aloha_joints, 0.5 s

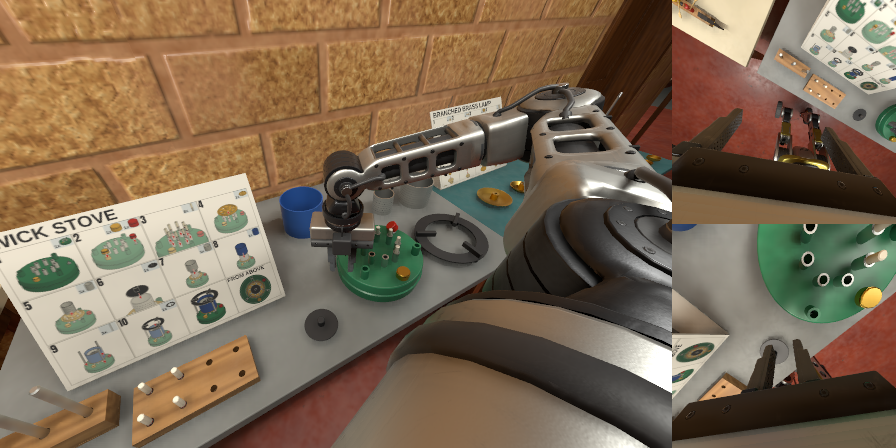R joints 95 78 -111 126 -99 76 97, 328 -314 133, 0 0 -100, -75 -66 0, 26. L joints 137 44 -105 95 125 -105 52, 394 209 456, 0 1 -100, 0 -100 -1, 110. Torso joints 442. Base. Head -46 41. Camera 99 -61 544, 52 -54 -66, -72 -70 0
[2.387, 0.765, -1.831, 1.667, 2.173, -1.834, 0.906, 1.00, 1.652, 1.365, -1.943, 2.198, -1.735, 1.326, 1.700, 0.23, 0.442, 0.000, 0.000, 0.000, -0.800, 0.719]

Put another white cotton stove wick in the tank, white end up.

[2.393, 0.761, -1.831, 1.659, 2.178, -1.840, 0.903, 1.00, 1.609, 0.908, -1.923, 2.109, -1.723, 1.280, 2.070, 0.23, 0.439, 0.000, 0.000, 0.000, -0.799, 0.719]
